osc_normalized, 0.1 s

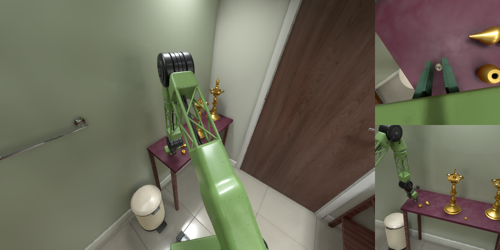R 765 206 711, 43 14 -89, 32 -95 0, 21. Base. Head -9 35. Camera 27 182 1504, 81 -12 -58, -15 -99 0

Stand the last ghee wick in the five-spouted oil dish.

[0.000, 0.000, 0.000, 0.000, 0.000, 0.000, 0.74, 0.000, 0.000, 0.000, 0.000, 0.000]
